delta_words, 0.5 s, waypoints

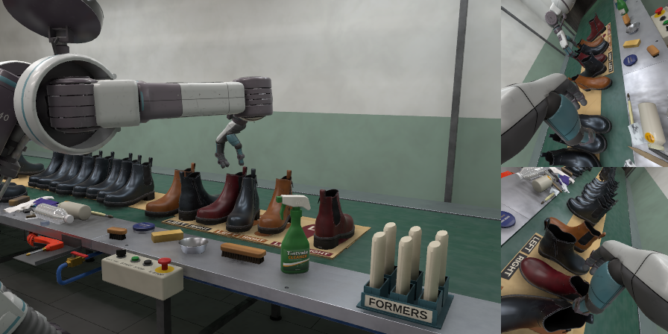R -72 274 1789, 22 97 -5, -74 20 64, 72, tips 22 11 153, 30 104 155, 5 104 154. L -692 191 1841, 2 96 26, -100 1 3, 60, tips 21 -17 153, 30 -98 155, 6 -98 154. Base. Camera 1253, 0 16 99, 100 -1 0

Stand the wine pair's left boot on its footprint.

R left 1 down 79 away 1 tipaway 0 close 34t500518500i500481500m500481500 L down 1 ccw 1 close 1t500500500i500499500m500500500 B500500500
